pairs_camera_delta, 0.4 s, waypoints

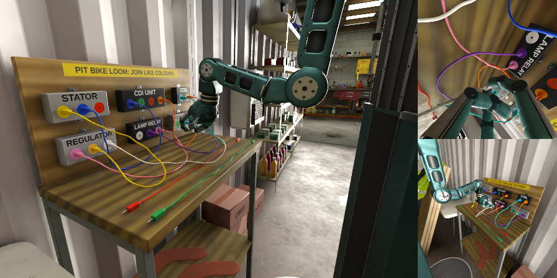R -72 -34 765, -49 48 73, -44 -86 26, 20, tips 0 30 106, 9 5 149, -13 8 152. Base. Camera 267, -2 -96 -27

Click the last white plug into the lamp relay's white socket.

position x=-118 y=+27 z=-25 rotation rx=+0.1 ry=-15.3 rz=-3.8 grip=-15 thumb thumb_x=+0 thumb_y=+0 thumb_z=+1 index index_x=-16 index_y=-9 index_z=-11 middle middle_x=+18 middle_y=-11 middle_z=-11 | base forward=+0 left=+0 turn_left=+0.0
